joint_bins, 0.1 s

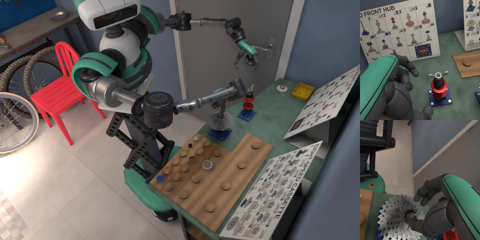R joints 92 24 -105 75 134 -74 -92, 437 -15 186, -1 1 -100, -67 74 1, 30, tips 14 24 125, 24 69 125, 6 69 125, -10 40 66, -22 39 60. L joints 45 59 -39 101 79 -60 25, 526 214 251, -8 -42 -90, -98 19 -1, 40, tips 15 -9 117, 15 -85 118, 6 -43 75, -9 -40 66, -21 -39 60. Torso joints 382. Base. Camera 567 -792 995, -26 62 -74, 95 28 -10

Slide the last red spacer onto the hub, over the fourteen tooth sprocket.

123 124 128 121 126 128 125 79 128 128 128 128 128 128 128 128 128 128 128 128 128 128 128 128 128 128 128 128 128 128 107 128 128 128 128 128 128 128 128 128 128 128 128 128 128 128 128 128 128 128
